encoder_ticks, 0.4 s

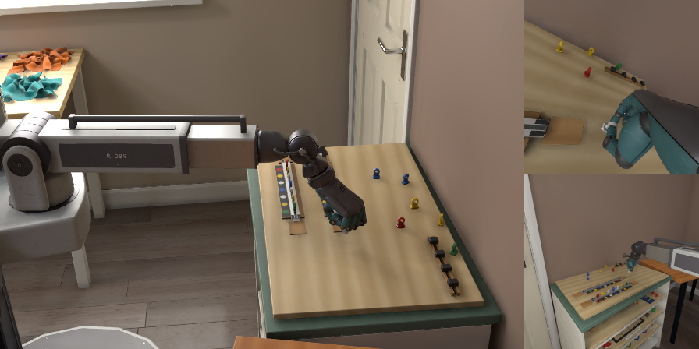R joints 20 90 131 -14 -59 26, 706 -262 831, -5 5 -100, 74 -67 -7, 0, tips 17 41 103, 20 54 103, 7 32 78, -8 29 70, -16 30 61. Torso joints 543. Base. Camera 150 -1560 1793, 23 84 -50, 96 -29 -3
2275,3067,131,1891,1377,2347,0,17,41,103,20,54,103,7,32,78,-8,29,70,-16,30,61,543,0,0,2048

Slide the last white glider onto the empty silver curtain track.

2255,3082,123,1999,1390,2140,0,23,69,76,27,28,75,7,31,73,-8,28,65,-16,31,57,543,0,0,2048
